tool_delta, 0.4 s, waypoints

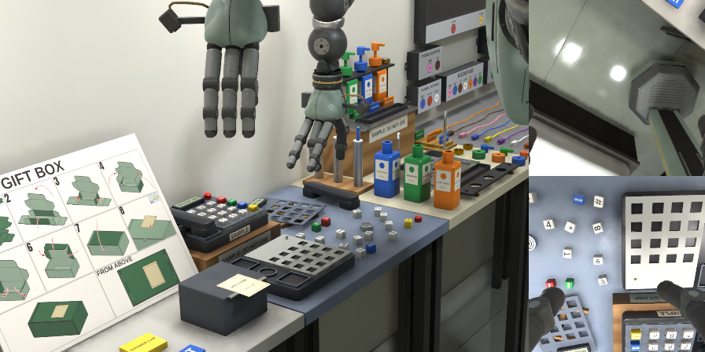R 110 530 1707, -1 100 -2, -56 -2 -83, 73, tips 0 -51 145, 23 103 129, 0 40 146, -23 103 129. L -40 272 1099, 0 100 0, 16 0 99, 126, tips 0 76 145, 23 -74 147, 0 -74 147, -23 -74 147. Base. Camera 743, -1 31 95, 100 3 0

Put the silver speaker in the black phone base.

R502410571500499523477t500514500i500499500m500488500r500499500 L500501500500500500500 B500500500
